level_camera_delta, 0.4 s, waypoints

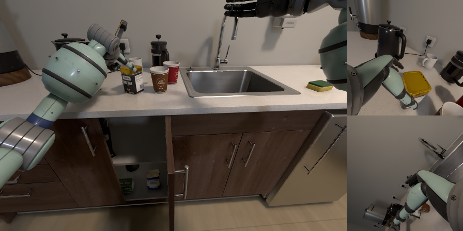R 160 -59 496, -99 -4 16, 16 11 98, 96, tips 15 -12 123, 21 106 124, 4 106 125, -13 107 122. L -211 165 634, 35 70 62, 87 0 -49, 70, tips 16 11 123, 16 -105 123, 6 -43 72, -10 -40 63. Camera 1193, 0 54 84, 100 0 0

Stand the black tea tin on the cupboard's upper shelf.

R500501500 L492500488508499495501t500500500i500500500m500499501r500500502
